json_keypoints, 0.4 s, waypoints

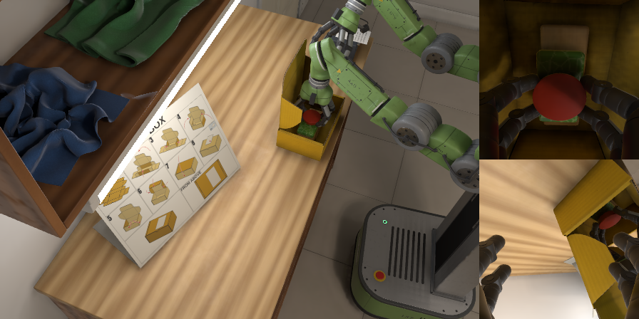R 536 -226 1018, 35 53 -77, -56 78 28, 114, tips 19 -65 147, 18 65 146, -18 65 146, -18 -65 147. L 536 -31 920, 1 0 -100, -99 16 -1, 41, tips 19 29 146, 18 -28 146, -18 -27 146, -18 28 146. Base. Camera 505 954 1999, 15 -57 -81, -96 -26 0
{"right": {"points": [493.7, -289.6, 1109.8, 573.6, -277.9, 998.5, 498.8, -173.5, 1036.5], "thumb": [18.7, -64.9, 146.9], "index": [18.4, 65.1, 146.4], "middle": [-18.4, 65.1, 146.4], "ring": [-18.4, -64.9, 146.5]}, "left": {"points": [535.6, -31.1, 1040.2, 506.1, -26.1, 920.0, 566.4, -35.6, 920.4], "thumb": [18.9, 28.7, 145.9], "index": [18.4, -28.3, 146.1], "middle": [-18.4, -27.4, 146.2], "ring": [-18.4, 27.8, 145.9]}, "base": [0.0, 0.0, 0.000]}

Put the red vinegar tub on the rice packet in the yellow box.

{"right": {"points": [523.7, -314.7, 1111.2, 565.5, -284.3, 983.9, 557.8, -186.6, 1075.1], "thumb": [18.6, -64.4, 146.8], "index": [18.4, 64.7, 147.1], "middle": [-18.4, 64.8, 147.1], "ring": [-18.4, -64.5, 147.1]}, "left": {"points": [535.3, -31.0, 1034.6, 503.6, -25.8, 914.7, 566.3, -35.7, 914.5], "thumb": [18.7, 29.8, 146.0], "index": [18.4, -29.6, 146.3], "middle": [-18.4, -28.7, 146.3], "ring": [-18.4, 28.9, 146.0]}, "base": [0.0, 0.1, 0.000]}
